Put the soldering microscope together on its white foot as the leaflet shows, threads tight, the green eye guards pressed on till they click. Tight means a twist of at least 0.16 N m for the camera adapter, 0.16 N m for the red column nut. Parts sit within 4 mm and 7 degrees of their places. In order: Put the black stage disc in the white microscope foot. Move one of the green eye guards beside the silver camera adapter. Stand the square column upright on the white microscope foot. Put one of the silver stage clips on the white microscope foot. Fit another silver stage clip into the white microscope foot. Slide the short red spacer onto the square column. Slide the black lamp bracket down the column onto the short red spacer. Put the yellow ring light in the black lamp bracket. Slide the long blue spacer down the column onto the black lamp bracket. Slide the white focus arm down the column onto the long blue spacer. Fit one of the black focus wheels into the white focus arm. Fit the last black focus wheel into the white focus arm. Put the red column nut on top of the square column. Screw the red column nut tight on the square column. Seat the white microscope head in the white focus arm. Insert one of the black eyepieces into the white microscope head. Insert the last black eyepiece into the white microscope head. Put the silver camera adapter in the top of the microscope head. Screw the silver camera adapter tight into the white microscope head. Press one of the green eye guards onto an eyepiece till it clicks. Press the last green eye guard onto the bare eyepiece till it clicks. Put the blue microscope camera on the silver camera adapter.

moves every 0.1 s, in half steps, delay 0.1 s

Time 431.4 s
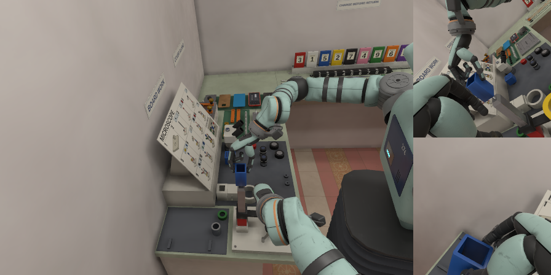C538 R508642389493591460401497512016t514519604i513559605m505538553e570623467 L518640353494596526520527406015t513480604i512441605m506464562e558609255

R502500503496502500500
R503502505491502501500
R505502504
R504504502
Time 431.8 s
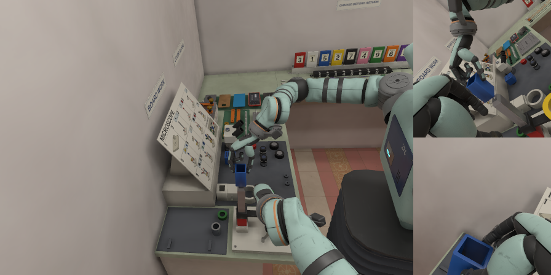C538 R508643389492590457401497513016t514519604i513559605m505538553e570625468 L518640352494596526520527406015t513480604i512441605m506464562e558609255

R503506501
R503508501
R503512501
R504518502
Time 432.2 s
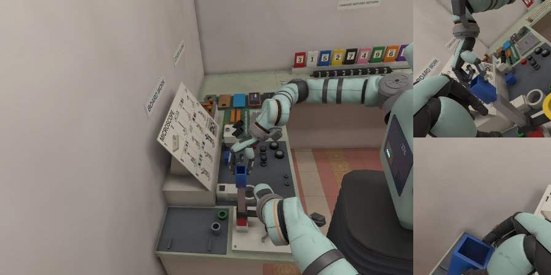C538 R508645389492590457401497513016t514519604i513559605m505538553e571627468 L518640352494596526520527406015t513480604i512441605m506464562e558609255

R502528503
R501538502
R503554501
R501566502
